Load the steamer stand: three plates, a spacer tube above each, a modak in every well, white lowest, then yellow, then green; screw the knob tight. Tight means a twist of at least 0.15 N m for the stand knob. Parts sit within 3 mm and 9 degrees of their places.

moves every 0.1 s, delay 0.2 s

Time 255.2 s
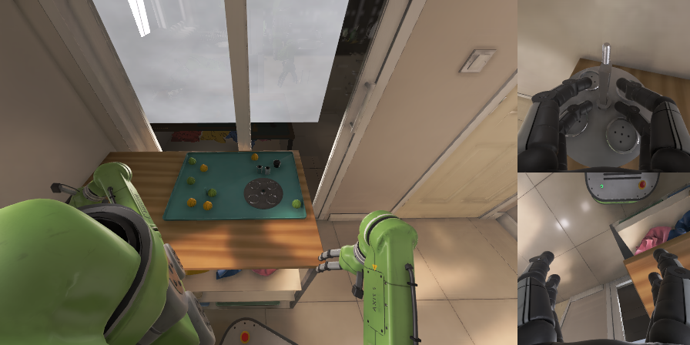C545 R563650294500600500409500542126t518426647i518574647m482574647r482426647e551616223 L345635334420556481477500597031t518524647i518477646m482477647r482524646e440622288 E525546

L548486514501507496500
L549492518501507495500
L549497521500507495500
L548501523500507495500
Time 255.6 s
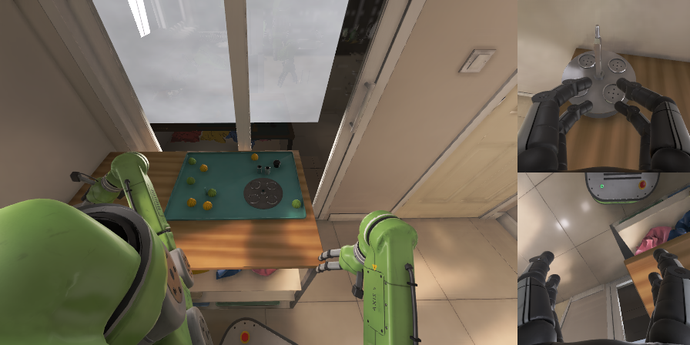C545 R563650294500600500409500542126t518426647i518574647m482574647r482426647e550616224 L364629340421561489486500599031t518524647i518477646m482477647r482524646e447621285 E525546

L547504524500507495500
L547506525500508494500
L548505525500508494500
L548505524500508495500
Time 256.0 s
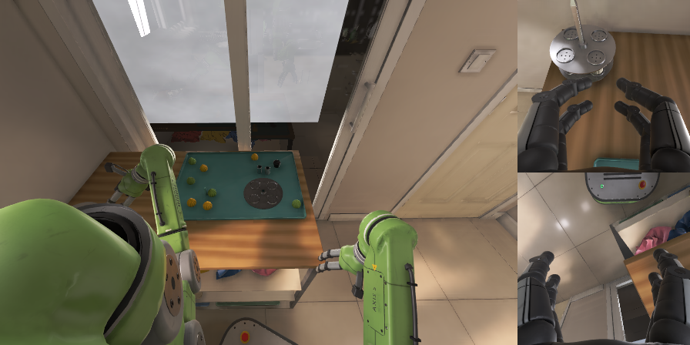C545 R563650294500600500409500542126t518426647i518574647m482574647r482426647e550616223 L384630350425566498497500600031t518524647i518477646m482477647r482524646e453619284 E525546

L547505525500508495500
L547505525500508494500
L547506525500508494500
L547506525500508495500
